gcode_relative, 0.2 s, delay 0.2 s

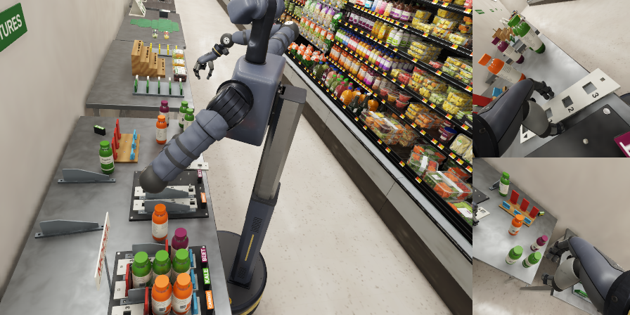R 369 -433 320, 0 0 -100, 91 42 0, 32, tips 15 23 124, 24 70 126, 6 70 125, -10 40 66, -22 39 59. L 317 -52 19, 0 -1 -100, -38 92 0, 62, tips 15 -9 124, 23 -85 125, 6 -85 125, -10 -40 66, -22 -39 60. Base. Camera -98 1010 921, 12 -80 -59, -95 -25 16

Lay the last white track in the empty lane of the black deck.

T2 G91 G1 X0.1 Y0.2 Z-1.0 A0.0 B0.0 C0.0 S61.9
